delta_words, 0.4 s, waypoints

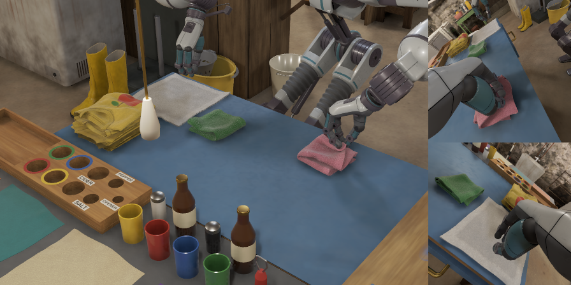R -101 924 1854, 0 100 -1, -52 -1 -85, 10, tips 21 43 153, 29 74 154, 6 73 154. L 341 954 1441, 1 100 0, 83 -1 -55, 0, tips 22 -51 151, 31 -71 154, 6 -68 153. Base. Camera 1805, -2 55 84, 100 3 0

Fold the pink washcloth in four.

R right 0 open 1t500500500i500500500m500500500 L right 10 down 4 near 11 cw 3t502479491i498517493m500505498
